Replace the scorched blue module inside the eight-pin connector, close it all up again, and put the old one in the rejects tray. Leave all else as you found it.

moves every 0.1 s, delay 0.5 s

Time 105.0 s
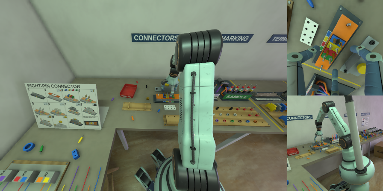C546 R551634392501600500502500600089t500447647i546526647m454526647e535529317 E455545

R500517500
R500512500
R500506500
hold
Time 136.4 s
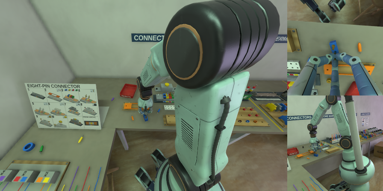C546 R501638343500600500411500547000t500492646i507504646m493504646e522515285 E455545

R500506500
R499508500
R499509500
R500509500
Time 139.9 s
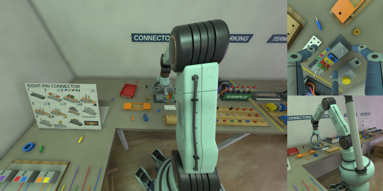C546 R534628385499600500480500598100t500442647i550529647m450529647e528523307 E455545

hold
hold
hold
R500507500
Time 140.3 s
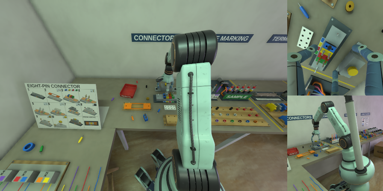C546 R543632395499600500502500600100t500442647i550529647m450529647e533530319 E455545

R500515499
R500517499
R500515500
R500513500500501500500
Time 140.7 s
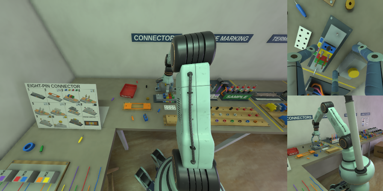C546 R543633395500600500502500600100t500442647i550529647m450529647e533530319 E455545

R500511500
R500506500
hold
hold
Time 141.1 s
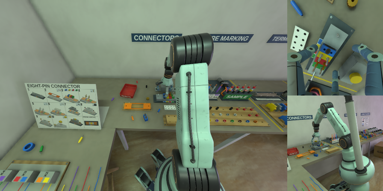C546 R543639395500600500502500600100t500442647i550529647m450529647e533532320 E455545

Rt500507500i496498500m504497500
hold
Rt500505500i496498500m504497500
Ri496498500m504498500
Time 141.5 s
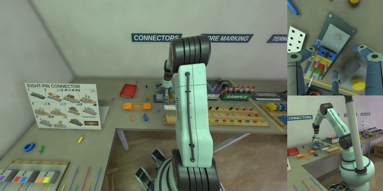C546 R543643395500600500503500600100t500442647i550529647m450529647e533533322 E455545

R500500500t500496500i496497500m504498500
Ri496497500m504498500
Ri496497500m504498500
Ri496498500m504498500
Ri496498500m504498500
Ri496498500m504497500
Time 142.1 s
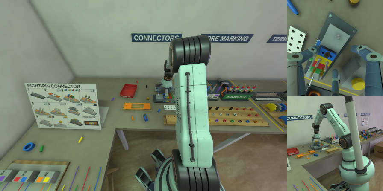C546 R543643395500600500503500600089t500447647i545526647m455526647e533533322 E455545

Ri496498500m504497500
Ri496497500m504497500
Ri495497500m505498500
Ri495497500m505498500
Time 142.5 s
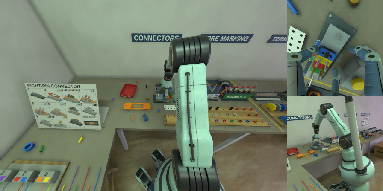C546 R543643395500600500503500600084t500444647i541523647m459524647e533533322 E455545

Ri495497500m505498500
Ri495497500m504497500
Ri495497500m504497500
Ri495497500m504497500
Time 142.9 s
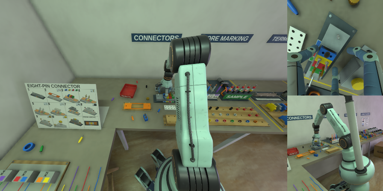C546 R543643395500600500503500600078t500444647i537521647m463521647e533533322 E455545

Ri495497500m505498500
Ri495497500m505498500
Ri495497500m505498500
Ri495497500m504497500
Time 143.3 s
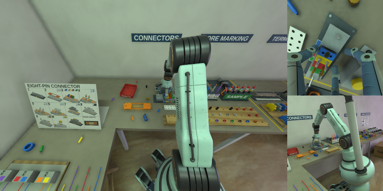C546 R543643395500600500503500600069t500444647i530517647m469518647e533533322 E455545

Ri495497500m504497500
Ri495497500m504497500
Ri495497500m505497500
Ri495497500m505497500
